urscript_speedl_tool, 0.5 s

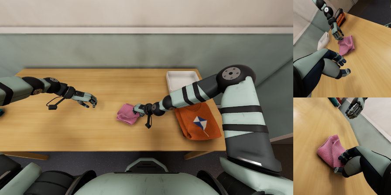R -54 570 304, -14 99 9, -85 -17 50, 26, tips 12 20 104, 18 59 105, 3 59 106, -10 59 102. L -329 486 312, -1 100 0, -98 0 -18, 20, tips 12 -23 104, 18 -56 105, 4 -55 105, -11 -56 102. Base. Head 0 52. Camera 617, 0 79 61, 100 0 0

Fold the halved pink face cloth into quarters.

speedl(in_tool([-0.001, -0.007, 0.028, -0.01, 0.01, 0.00]), a=5) # right
rq_move(172) # right
set_thumb([0.000, 0.000, 0.000]) # right
set_index([0.000, 0.000, 0.000]) # right
set_middle([0.000, 0.000, 0.000]) # right
set_ring([0.000, 0.000, 0.000]) # right
speedl(in_tool([0.000, 0.000, 0.000, 0.00, 0.00, 0.00]), a=5) # left
rq_move(195) # left
set_thumb([0.000, 0.000, 0.000]) # left
set_index([0.000, 0.000, 0.000]) # left
set_middle([0.000, 0.000, 0.000]) # left
set_ring([0.000, 0.000, 0.000]) # left
set_base([0.000, 0.000, 0.000])
set_head([0.00, 0.00])
